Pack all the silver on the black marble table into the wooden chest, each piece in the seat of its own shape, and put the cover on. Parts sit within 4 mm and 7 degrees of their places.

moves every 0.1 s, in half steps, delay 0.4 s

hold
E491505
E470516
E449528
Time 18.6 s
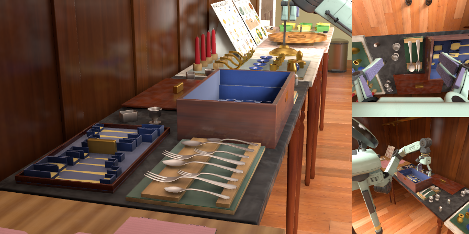C516 R597536655500600500461500408120e589510572

E443531
E458523
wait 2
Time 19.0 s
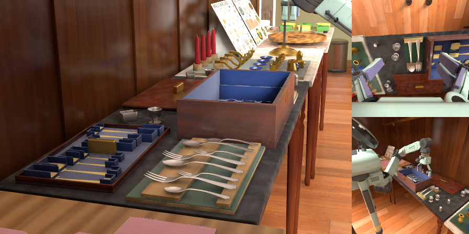C516 R597536655500600500461500408120e589510572

hold
hold
hold
hold
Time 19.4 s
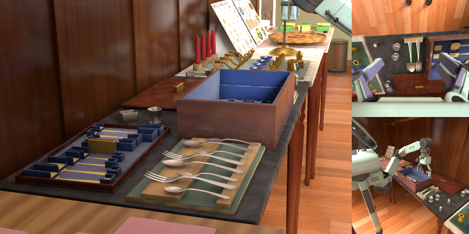C516 R597536655500600500461500408120e589510572

R495510524500500500460
R487520551500498500460
R480530578500496500460
R476536592500496500460
R473542602500498500460
R472544605503498501460
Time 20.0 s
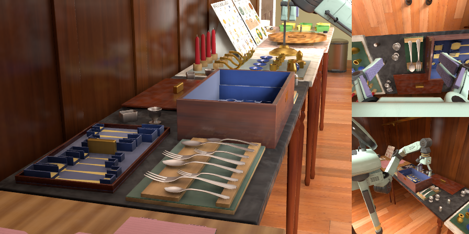C516 R596537657500600500462500408119e588510574

R473544607503496501460
R474546604503496501460
R474556599501496502468
R476568588
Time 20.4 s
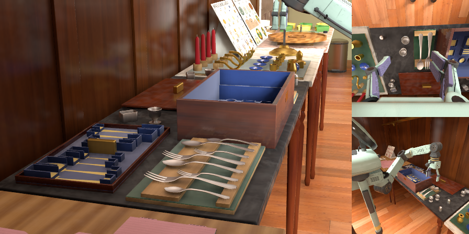C516 R592544676501600499464499407089e585510591

R482584570503498503500
R486596556
R490592534503498501500e491536519
R494578518
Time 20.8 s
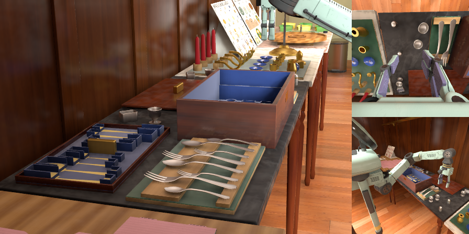C516 R587553696501600499466499406057e584515611

R499550507
R499528503
R500512500
R499506498
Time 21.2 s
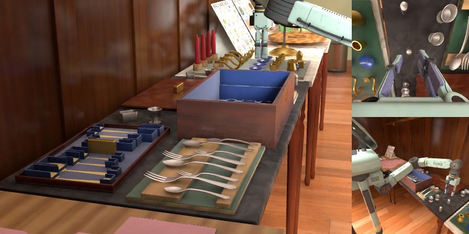C516 R583574710500600499468499405039e582524621

hold
R500500500
hold
hold
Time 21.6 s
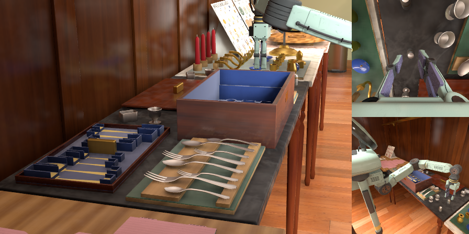C516 R582581711500600500468500405039e581527621

R496518500
R494534500
R494544500
R498542501
R500534500
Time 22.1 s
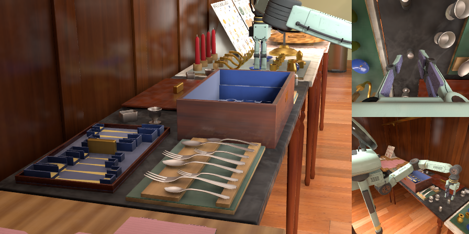C516 R582581711500600500468500405039e581527621

R500524500
hold
hold
R500500500500500500480
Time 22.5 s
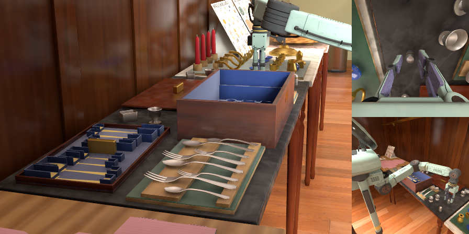C516 R581590711500600500468500405039e580531621

hold
hold
hold
hold
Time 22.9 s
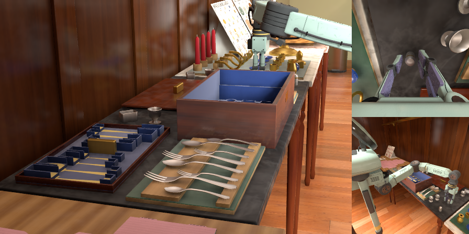C516 R581593711500600500468500405039e579533621

hold
hold
R500500500500500500494
hold
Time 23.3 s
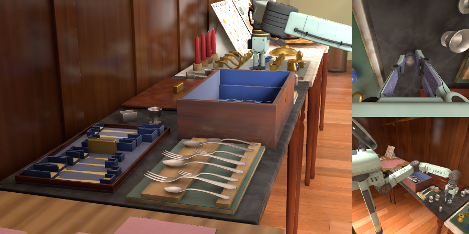C516 R581593711500600500468500405023e579533621

hold
hold
hold
R500486500
R499466498
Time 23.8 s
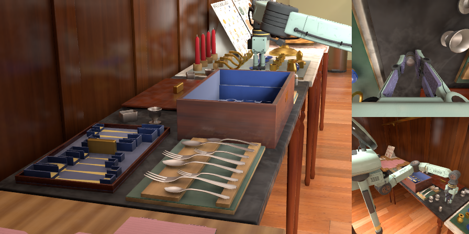C516 R581593711500600500468500405022e579533621

R497436493
R493416483
R485400465
R477402445
R465416421
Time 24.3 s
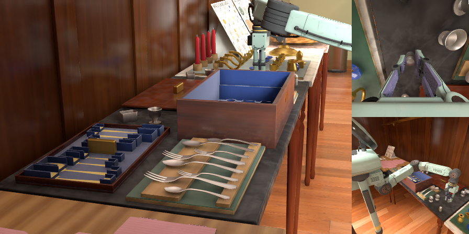C516 R581590711500600500468500405022e580531621

R458444403
R452468390
R452486384
R450496384
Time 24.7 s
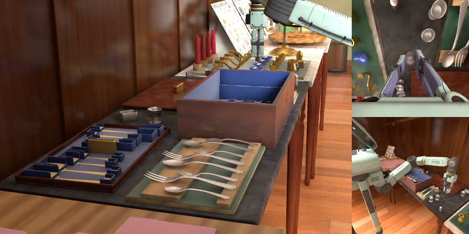C516 R578567702500600501468501405022e581522614

R451500386
R449502383e513506401
R450502384e520506407
R451502386
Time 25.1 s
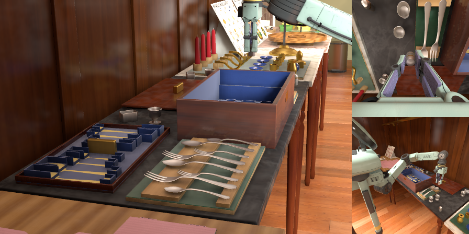C516 R567561678500600501468501405022e580519593

R451502386
R451510386
R453524387
R459552400
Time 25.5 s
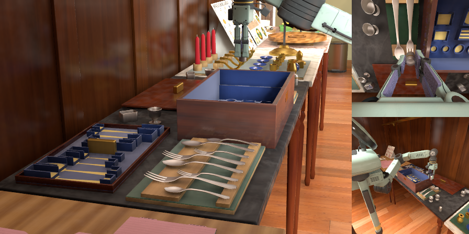C516 R556561653500600501468501405022e583521572

R464576419
R477588451
R489584474
R497554493
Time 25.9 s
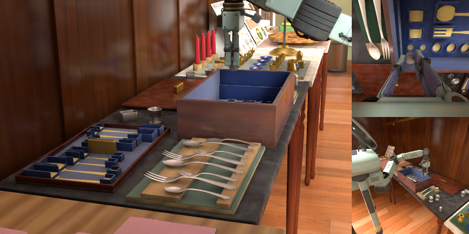C516 R547563632500600500468500405022e588526554

R499526498
R500508500
R500504500
R500502500
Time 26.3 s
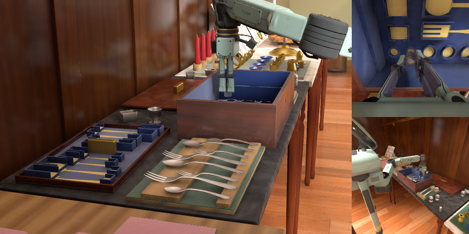C516 R542583619500600500468500405022e590536545

hold
hold
R501506502
R499512503
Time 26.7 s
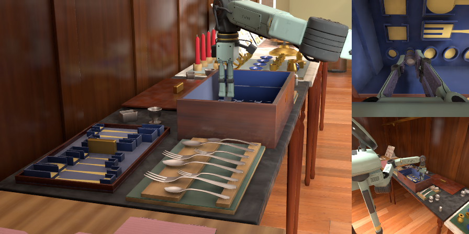C516 R542585619500600500468500405022e590538544

R498516501
R498516501
R500516500
R500514500
R500510500
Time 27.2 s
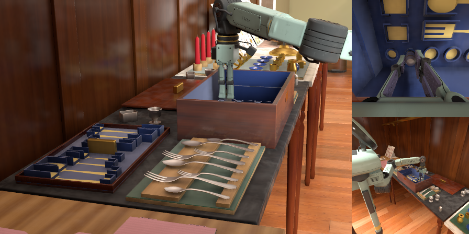C516 R542586619500600500468500405022e590539544

hold
hold
R500500500500500500511
hold
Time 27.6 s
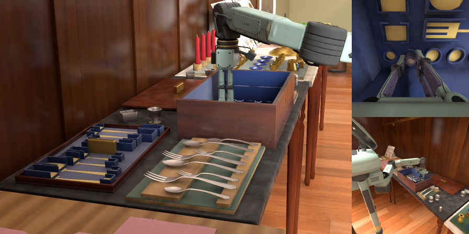C516 R541590619500600500468500405022e590540544

hold
hold
hold
hold
R500470500
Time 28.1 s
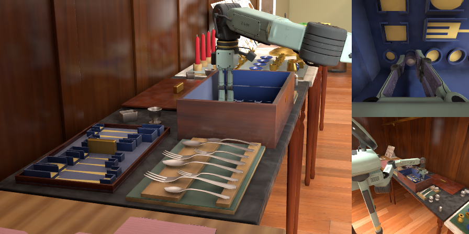C516 R541590619500600500468500405026e590541544

R503436501500498500522
R511406511500492500500
R523400523500482500500
R546416548500462500500e504436526
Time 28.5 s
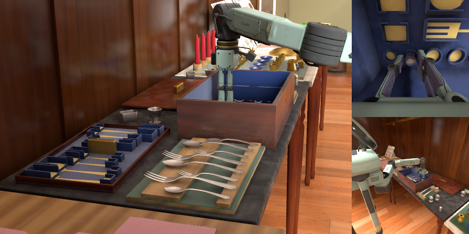C516 R541590619500600500468500405033e590541544

R570446569500446500500e502440532
R579474580500438500500e500448537
R581492581499436498500e499456539
R581500581501436497500e486480545
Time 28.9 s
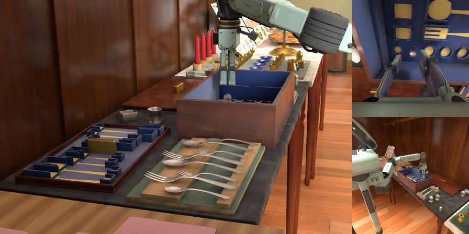C516 R544572622500600500474500403047e591531547

R582502583502436499500e478492550
R583502585502434499500e472502557
R585502586502434499500e469504567
R582502583501436497500e473502572
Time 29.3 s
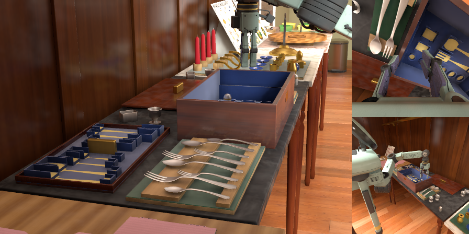C516 R560565638499600499518500402055e591519555

R582504583501436497500e475504580
R578520578500438500500e475512582
R571542572500442500500e476522579
R552564552502458499500e482524555
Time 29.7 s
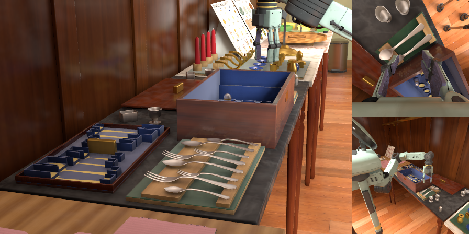C516 R578565656499600500562500422055e586518567

R530572531502476499500e486524530
R514554512502488499500
R503526503
R497510499
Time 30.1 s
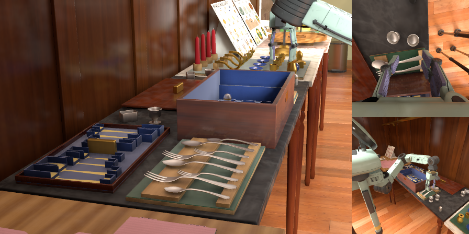C516 R593568671500600499588500453055e581520585

R498506501
hold
hold
hold
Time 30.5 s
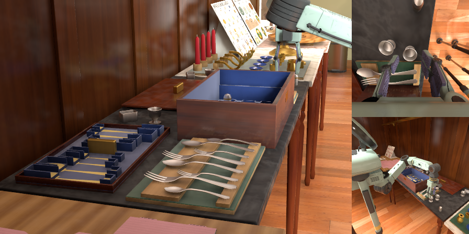C516 R599580677500600500595500469055e579524589

R500520500
R500540500
R500542500
R500530500
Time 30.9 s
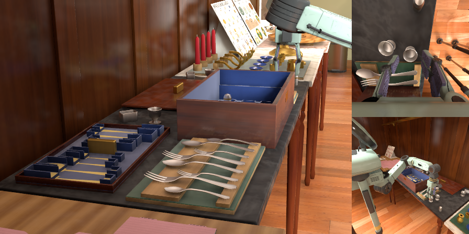C516 R599581677500600500595500468055e578524589

R500516500
hold
hold
R500500500500500500479
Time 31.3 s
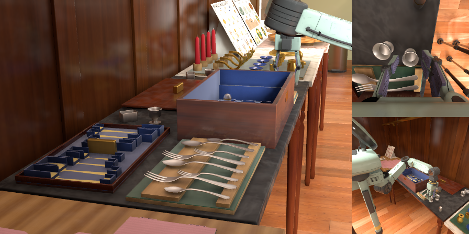C516 R599587677500600500595500468055e577527589

hold
hold
hold
hold
hold
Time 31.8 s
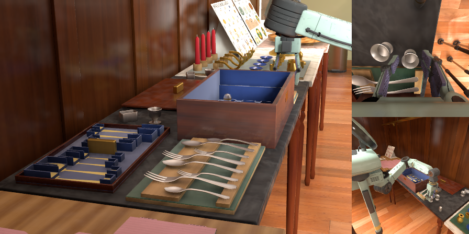C516 R599589677500600500595500468055e577528589

hold
R500500500500500500495
hold
hold
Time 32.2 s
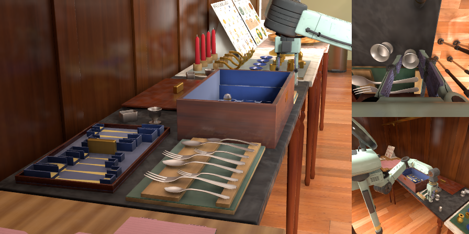C516 R599590677500600500595500468038e577528590

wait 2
R500486500
R499468498
R495438493
R490416487
R480404472
R467400451
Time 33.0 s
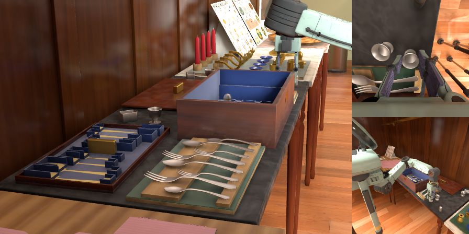C516 R599588677500600500595500468038e577527589

R454418430
R442440413
R436466403
R434484398
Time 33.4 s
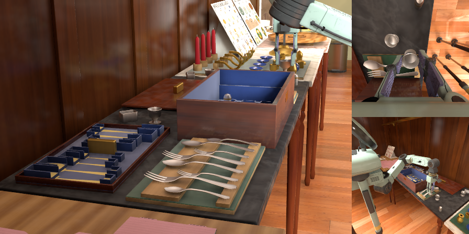C516 R596569673500600500595500468038e580521585

R431496396
R430500395
R431502397e543502421
R431502397e546498429
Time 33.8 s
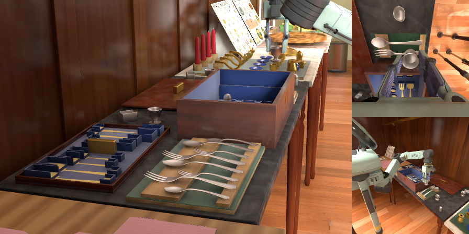C516 R583558654500600501595500468038e584520569

R431500397e544500439
R430502395e547492446
R430500395e540498455
R431498397e530512462
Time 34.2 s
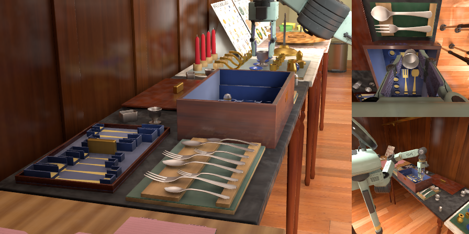C516 R570558634500600501595500468038e591524550

R430502395e526506470
R430502395e529488477
R431500397e522490484
R430502395e509502490
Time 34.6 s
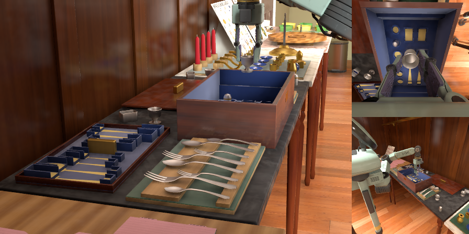C516 R554557609500600501595500468038e600524538

R431512397
R434526404
R441552414
R452578431
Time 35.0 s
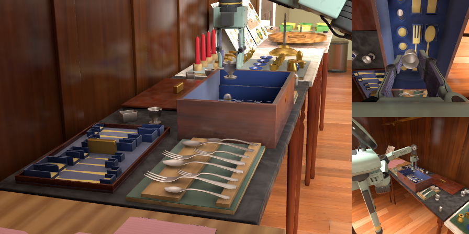C516 R538557586501600501595500468038e606524533

R468590455
R482584477
R493558494
R498530501
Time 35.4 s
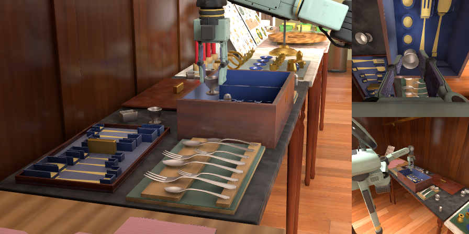C516 R525565566501600501595500468038e605529532

R501510502
R500506500
hold
hold
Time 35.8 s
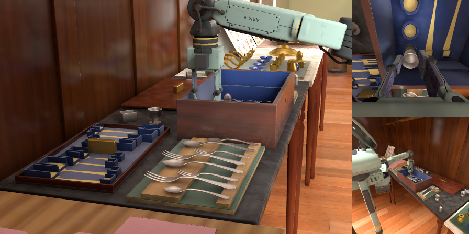C516 R522580561500600500595500468038e604537529

hold
R501506502
R500512500
R500516500
R500516500
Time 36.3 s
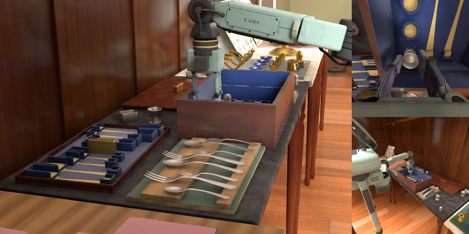C516 R522581561500600500595500468038e604538529

R500516500
R500516500
hold
hold
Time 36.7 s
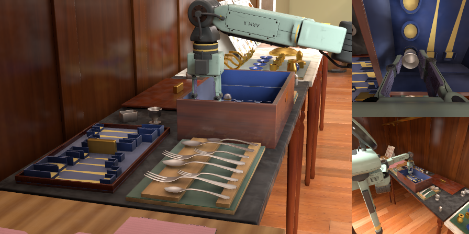C516 R522584562500600500595500468038e604539528

hold
R500500500500502500510
hold
hold
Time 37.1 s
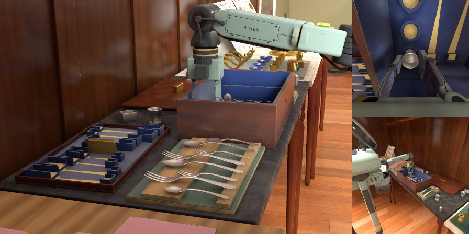C516 R522586562500600500595500468038e605540528

hold
hold
hold
R502468504
R505434511500500500507
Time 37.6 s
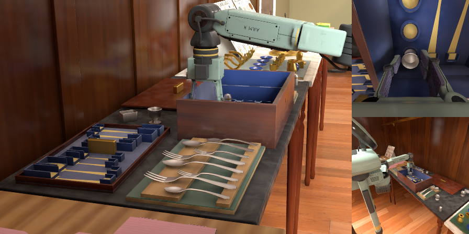C516 R522586562500600500595500468048e605540528

R516412534
R530412561
R543434588
R553462608
R559486616
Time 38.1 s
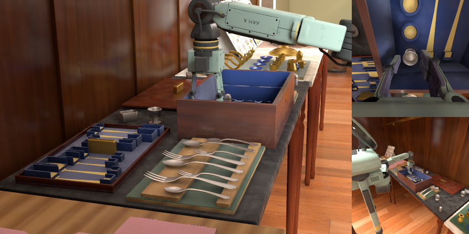C516 R522579563500600500595500468049e604537529

R559498616
R557502617
R558502619
R558502619
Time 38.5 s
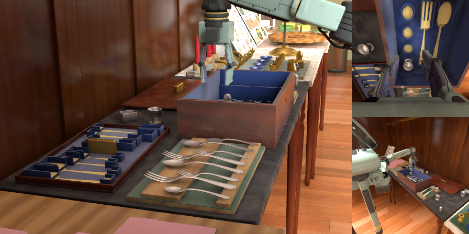C516 R531565580499600500595501468055e604528532

R561500620
R560500618
R561500620
R558502619
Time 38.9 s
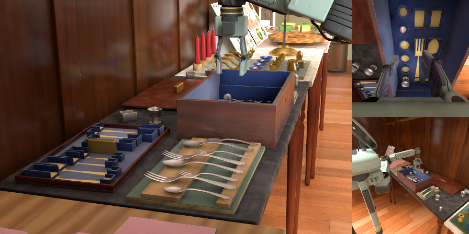C516 R542565602499600499595500468055e600525538

R558502619
R559500621e464490586
R561500620e459508595
R560500618e465506599
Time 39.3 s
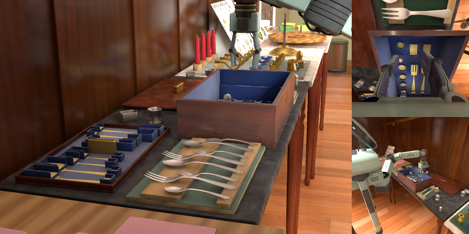C516 R557565631500600499595500468055e593521550

R557504617e476496603
R556518615
R552536604e480522597
R538562575e475550571
